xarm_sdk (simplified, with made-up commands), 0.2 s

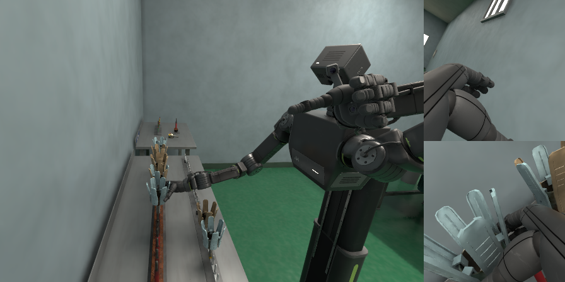R 649 -221 216, 76 53 -38, 57 -82 0, 78, tips 13 -8 104, 17 78 107, 3 87 105, -11 84 102, -24 82 89. L 448 420 731, 98 16 -15, 9 -91 -40, 81, tips 13 10 103, 18 -89 104, 3 -90 105, -11 -90 102, -24 -88 86. Base. Camera 635 658 757, -21 -93 -31, -98 20 7
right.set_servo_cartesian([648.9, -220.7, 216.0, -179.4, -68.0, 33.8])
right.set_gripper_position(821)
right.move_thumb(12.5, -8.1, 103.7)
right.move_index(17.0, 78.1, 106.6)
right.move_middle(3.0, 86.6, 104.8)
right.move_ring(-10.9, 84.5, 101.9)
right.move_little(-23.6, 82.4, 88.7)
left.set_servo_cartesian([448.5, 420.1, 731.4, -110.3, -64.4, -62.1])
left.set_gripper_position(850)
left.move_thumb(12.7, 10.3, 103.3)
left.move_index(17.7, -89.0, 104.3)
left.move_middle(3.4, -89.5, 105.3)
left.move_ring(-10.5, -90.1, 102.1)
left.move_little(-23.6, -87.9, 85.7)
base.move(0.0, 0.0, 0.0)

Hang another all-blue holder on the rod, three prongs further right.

right.set_servo_cartesian([649.4, -219.6, 216.0, -179.4, -67.9, 33.8])
right.set_gripper_position(702)
right.move_thumb(12.4, -2.2, 104.8)
right.move_index(17.6, 78.3, 105.4)
right.move_middle(3.0, 78.3, 105.3)
right.move_ring(-10.9, 76.3, 101.9)
right.move_little(-23.6, 79.1, 90.1)
left.set_servo_cartesian([448.4, 420.1, 731.4, -110.2, -64.4, -62.2])
base.move(0.1, 0.0, 0.0)
